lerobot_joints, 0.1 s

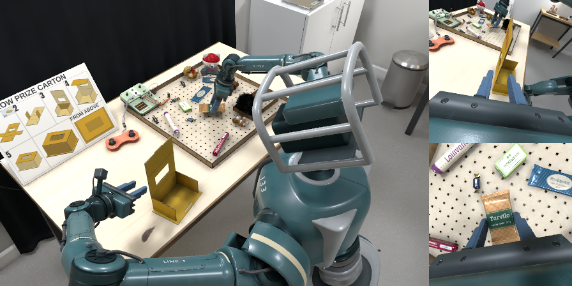R joints 103 66 -115 78 -74 60 -24, 544 -436 798, 28 18 -94, 52 -86 -1, 53. L joints 125 44 -147 97 -164 -50 71, 472 116 909, -2 -90 -43, -100 1 3, 30. Torso joints 255. Base. Camera -49 569 1712, 36 -62 -69, -87 -50 -1
{"right_j1.pos": 102.7, "right_j2.pos": 65.7, "right_j3.pos": -115.0, "right_j4.pos": 77.5, "right_j5.pos": -73.5, "right_j6.pos": 60.3, "right_j7.pos": -24.3, "right_grip.pos": 48, "left_j1.pos": 124.7, "left_j2.pos": 43.6, "left_j3.pos": -146.9, "left_j4.pos": 97.2, "left_j5.pos": -164.2, "left_j6.pos": -49.9, "left_j7.pos": 70.9, "left_grip.pos": 27, "t1.pos": 254.9, "forward.pos": 0.0, "left.pos": 0.0, "turn_left.pos": 0.0}

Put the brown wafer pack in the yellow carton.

{"right_j1.pos": 108.2, "right_j2.pos": 66.9, "right_j3.pos": -114.9, "right_j4.pos": 82.3, "right_j5.pos": -74.6, "right_j6.pos": 64.8, "right_j7.pos": -21.0, "right_grip.pos": 45, "left_j1.pos": 124.9, "left_j2.pos": 43.6, "left_j3.pos": -146.9, "left_j4.pos": 97.2, "left_j5.pos": -164.2, "left_j6.pos": -50.0, "left_j7.pos": 71.0, "left_grip.pos": 27, "t1.pos": 253.9, "forward.pos": -0.3, "left.pos": -0.2, "turn_left.pos": 0.0}
